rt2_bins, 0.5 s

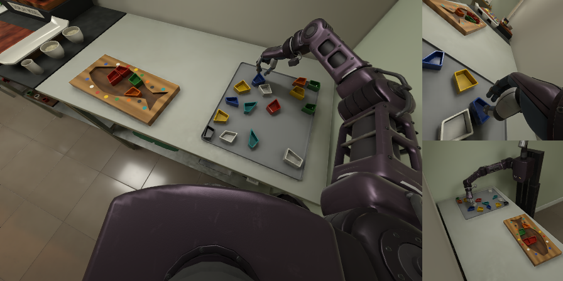R 638 -158 82, 3 4 -100, 53 85 5, 14, tips 13 26 104, 20 53 105, 5 53 105, -9 34 56, -18 33 50. Base. Camera 111 4 502, 41 4 -91, 11 -99 0

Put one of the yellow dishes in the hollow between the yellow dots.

0 119 37 122 128 128 103 210 128 128 128 128 128 128 128 128 128 128 128 128 128 128 128 128 128 128
